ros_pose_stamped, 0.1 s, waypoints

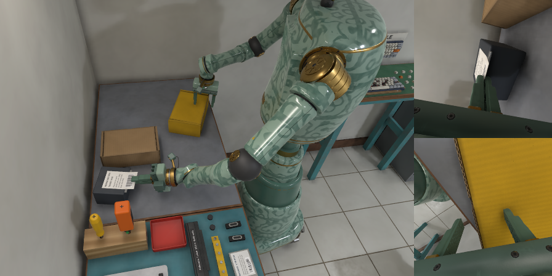R 391 -145 85, 4 0 -100, 100 0 4, 71. L 577 332 81, 97 11 -20, -20 -1 -98, 1. Base. Camera 289 948 990, 5 -69 -72, -99 -13 6
right_pose: {position: {x: 0.3911, y: -0.1455, z: 0.0853}, orientation: {x: 0.708, y: 0.706, z: 0.015, w: 0.014}}
right_gripper: {position: 0.0708}
left_pose: {position: {x: 0.5772, y: 0.3322, z: 0.0810}, orientation: {x: -0.574, y: 0.519, z: -0.419, w: 0.476}}
left_gripper: {position: 0.0007}
base: {forward: 0.0000, left: 0.0000, turn_left: 0.000}

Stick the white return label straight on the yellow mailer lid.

right_pose: {position: {x: 0.3908, y: -0.1455, z: 0.0835}, orientation: {x: 0.708, y: 0.705, z: 0.015, w: 0.013}}
right_gripper: {position: 0.0702}
left_pose: {position: {x: 0.5770, y: 0.3321, z: 0.0785}, orientation: {x: -0.578, y: 0.517, z: -0.419, w: 0.472}}
left_gripper: {position: 0.0000}
base: {forward: -0.0008, left: 0.0007, turn_left: 0.000}
